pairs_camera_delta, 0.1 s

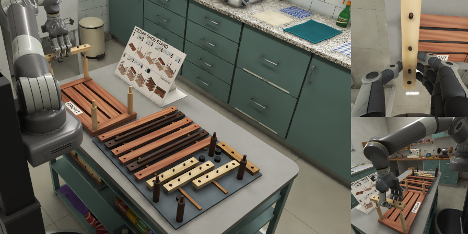R -579 -320 1877, -4 82 57, 67 44 -60, 30, tips 0 -28 175, 30 25 178, 0 26 178, -30 27 178. Base. Camera 1131, 8 -80 -59

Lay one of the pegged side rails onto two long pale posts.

position x=-3 y=+7 z=+10 rotation rx=+0.5 ry=-0.2 rz=+0.4 grip=-15 thumb thumb_x=+0 thumb_y=+21 thumb_z=-8 index index_x=+0 index_y=-11 index_z=-3 middle middle_x=+0 middle_y=-12 middle_z=-4 ring ring_x=+0 ring_y=-12 ring_z=-4 | base forward=+0 left=+0 turn_left=+0.0
